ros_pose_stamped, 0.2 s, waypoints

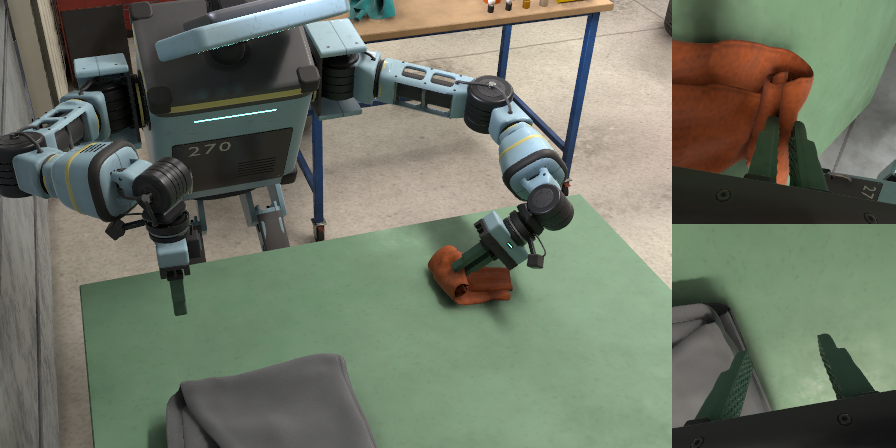R 598 -194 164, 9 -1 -100, -99 6 -9, 61. L 541 355 42, -12 -78 -62, -12 -61 78, 11. Base. Camera 1702 -267 1091, -77 24 -59, 30 95 0
right_pose: {position: {x: 0.5977, y: -0.1943, z: 0.1639}, orientation: {x: -0.683, y: 0.729, z: -0.034, w: 0.031}}
right_gripper: {position: 0.0609}
left_pose: {position: {x: 0.5406, y: 0.3550, z: 0.0420}, orientation: {x: 0.896, y: -0.079, z: -0.030, w: 0.435}}
left_gripper: {position: 0.0107}
base: {forward: 0.0000, left: 0.0000, turn_left: 0.000}

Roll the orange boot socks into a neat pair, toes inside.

right_pose: {position: {x: 0.5976, y: -0.1941, z: 0.1637}, orientation: {x: -0.683, y: 0.729, z: -0.034, w: 0.031}}
left_pose: {position: {x: 0.5413, y: 0.3562, z: 0.0396}, orientation: {x: 0.887, y: -0.080, z: -0.033, w: 0.454}}
left_gripper: {position: 0.0079}
base: {forward: -0.0001, left: 0.0000, turn_left: 0.000}
